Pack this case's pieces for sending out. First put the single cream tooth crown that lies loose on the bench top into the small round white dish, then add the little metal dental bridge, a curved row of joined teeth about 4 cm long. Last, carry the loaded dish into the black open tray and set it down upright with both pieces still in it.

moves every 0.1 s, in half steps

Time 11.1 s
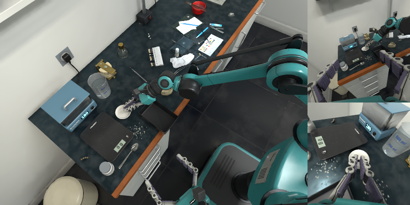C562 R460704350425564483478500598007e593612332 L501658273441529575579505561116e607570236

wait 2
R503496503
hold
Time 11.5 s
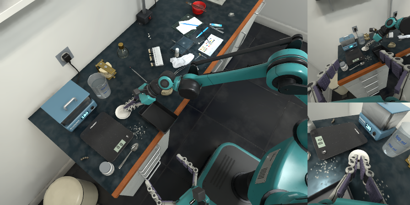C562 R460704350425564483478500598007e593612332 L501658273441529575579505561116e606570236

R503496503 L503496500
hold
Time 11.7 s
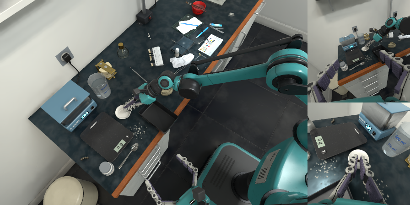C562 R461704351425564483478500598007e593612332 L501658273441529575579505561116e606570236

hold
R489506497
R476518495
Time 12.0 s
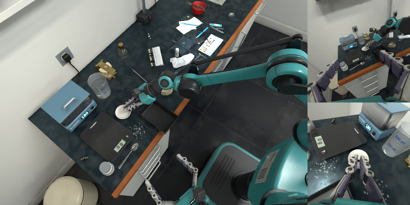C562 R460704351425564483478500598007e593612332 L501658273441529575579505561116e607570236

R466528493
R466530493
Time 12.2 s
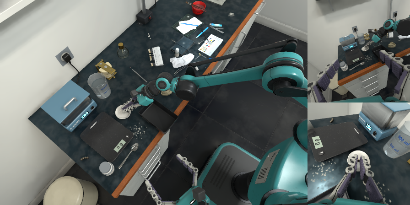C562 R457707350425564483478500598007e591616332 L501658273441529575579505561116e607570236

R473528495
R482526495501500501500
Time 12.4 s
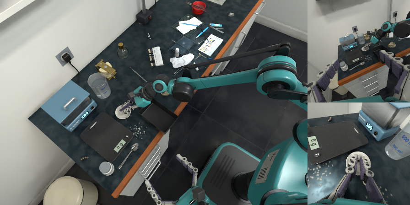C562 R454710350425564483478500598007e589620332 L501658273441529575579505561116e607570236

R489520497
R494516497
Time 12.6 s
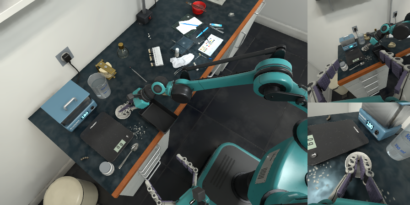C562 R453712349425564483478500598007e588622332 L501658273441529575579505561116e607570236

hold
hold
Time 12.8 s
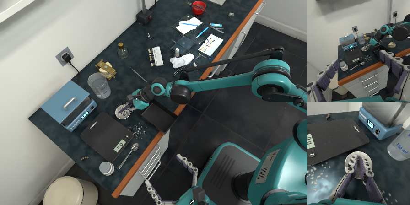C562 R452713349425564483478500598007e587623332 L501658273441529575579505561116e607570236

hold
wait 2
R501496501500500500507
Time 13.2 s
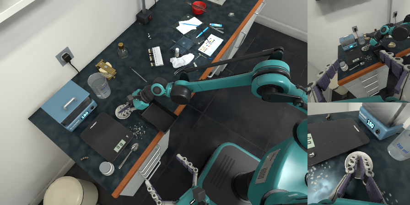C562 R452713349425564483478500598007e587623332 L501658273441529575579505561116e607570236

hold
hold
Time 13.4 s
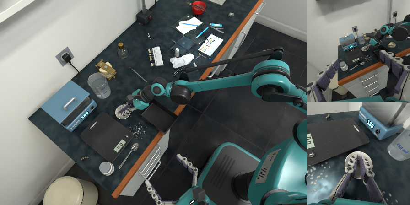C562 R452713349425564483478500598014e587623332 L501658273441529575579505561116e607570236

R503496500
hold
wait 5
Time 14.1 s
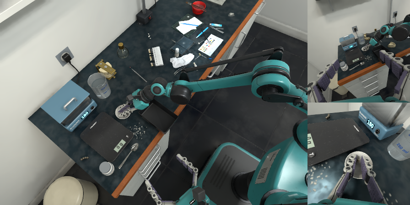C562 R452713349425564484478500598014e587623332 L501658273441529575579505561116e607570236

R504468502500504500500 L478492509505494509460
R510440507500506500500 L453486517511486517460
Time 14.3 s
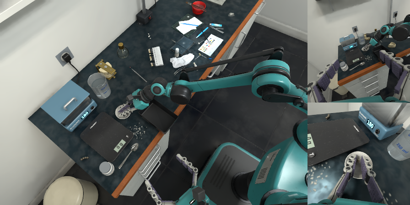C562 R452712349425564484479500598014e587623332 L500658273440527575579505561115e606570236

R522414523500510500500 L423484526515478525460
R534402542500512500500 L410484530519472526460
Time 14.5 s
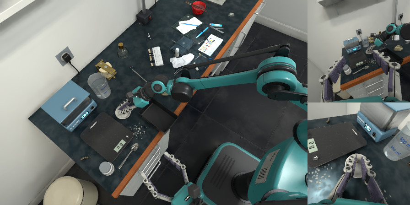C562 R453706350425564486481500598014e590618331 L494657275434520572575508566076e598571235

R552408567500512500500 L400488534520468525460
R565422581499512501500 L394492533522466521469
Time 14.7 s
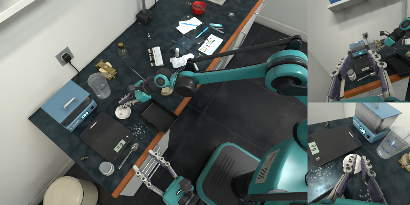C562 R457698355425565489485500599014e594611332 L485656278427510567568509573046e588573236

R575442594499514501500 L390500535522464515500
R579460599499514501500 L388508536521462508500
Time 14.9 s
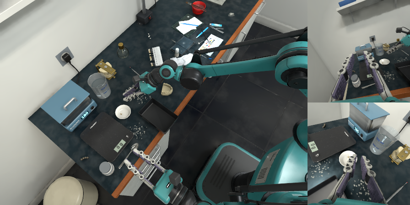C562 R463692363424564491489500599014e599605334 L475656281420502560560507580030e578576239

R580474600500514500500 L390516535518460502500
R578484597500512500500 L393522535519458496500
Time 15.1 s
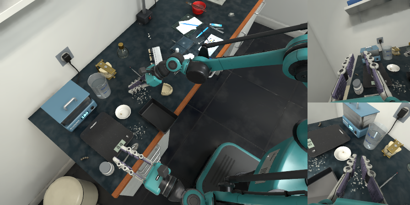C562 R470690372424564494493500600014e603602336 L465657284414498550550503586030e570580243

R568490584500510500500 L398530532515458489500
R553494565500508500500 L404538529515458483500
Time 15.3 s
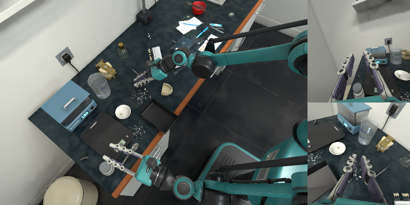C562 R476689380423564497496500600014e606600338 L456660287408498539539498592030e565583248

R534496539 L413542527511460479500
L420546526508460476500
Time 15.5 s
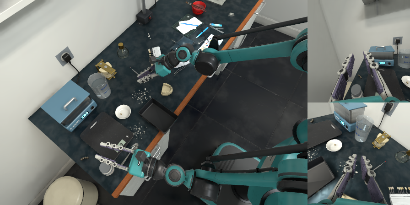C562 R479689384423564498498500600014e608599340 L448663289404501528528492596030e562586253

L430552525504462472500
L437554523504464469500
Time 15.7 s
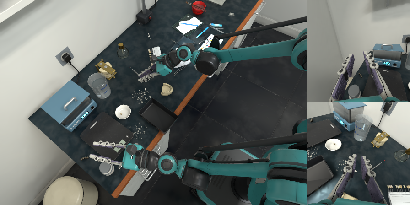C562 R480689385423564498498500600014e608599340 L441668291402508517516489598030e560588257

L443558521501466466500
L448560518500468465500
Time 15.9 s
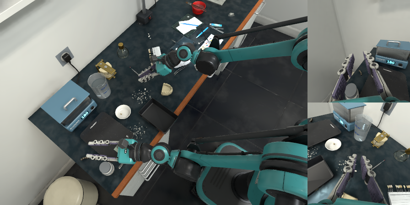C562 R480689385423564499498500600014e608599340 L436673293402518507505487599030e559590260

L454562518500470465500
L460564516498472463500
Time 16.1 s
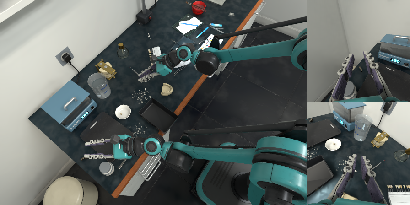C562 R480689385423564499498500600014e608599340 L431679294404528498495487599030e557593263

L466568516498474463500
L470570512497474462500
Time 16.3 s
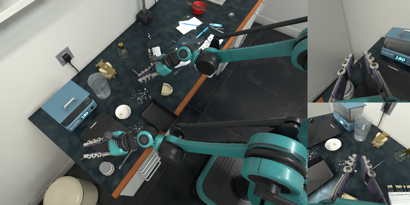C562 R480689385423564499498500600014e608599340 L428685296408538491485489598030e555596266

R503496500 L474572513497476462500
L478572512497476462500
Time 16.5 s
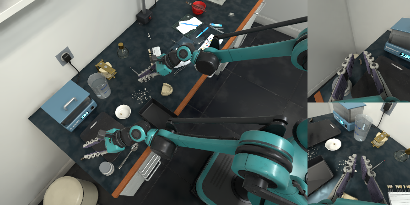C562 R480689385423564499498500600014e608599340 L425692297414548483477492597030e552600268

L483570511496480463500
L487562507497482467500
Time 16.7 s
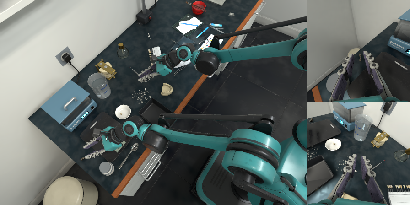C562 R480689385423564499498500600014e608599340 L423698298421557477470496595030e549605271

L493540504498490477500
hold
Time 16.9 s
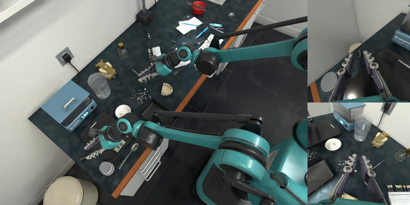C562 R480689385423564499498500600014e608599340 L422703298427563474466499594030e546609272

L503502500500498497500
hold
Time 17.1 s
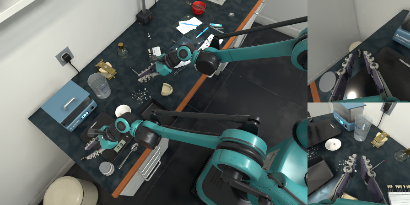C562 R480689385423564499498500600014e608599340 L422704298428564473465500594030e546610272

hold
hold
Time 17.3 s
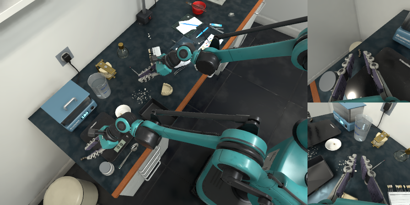C562 R480689385423564499498500600014e608599340 L422704298428564473465500594030e546610272

hold
L501494499
L503492500
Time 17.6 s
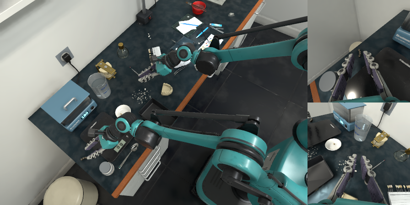C562 R480689385423564499498500600014e608599340 L422704298428564473465500594030e546610272

L504490499
hold
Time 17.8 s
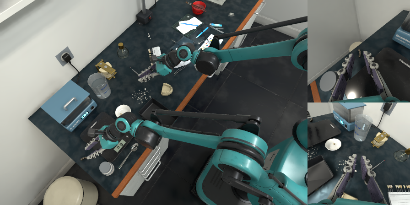C562 R480689385423564498498500600014e608599340 L422703298428564473465500594030e546609272

hold
hold
R501496501500500500540 L487512495
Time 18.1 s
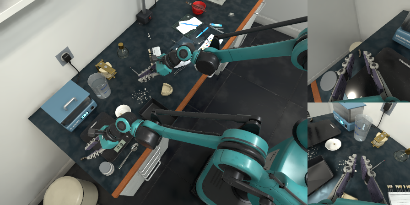C562 R480689385423564499498500600014e608599340 L423703298428564473465500594030e546609272

R503496500500500500540 L473526492
R501496499500500500540 L461538487
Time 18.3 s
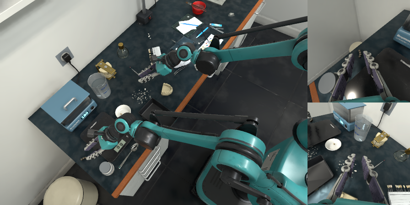C562 R480689385423564498498500600032e608599340 L421705298428564473465500594030e545611272

R501498499500500500540 L461540487
R501496499500500500540 L465536489
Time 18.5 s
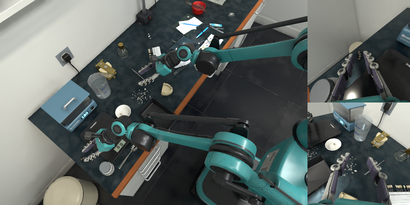C562 R480689385424564498498500600062e608599340 L417709296428564473465500594030e542615272

R503496500500500500540 L472528491
L479520492
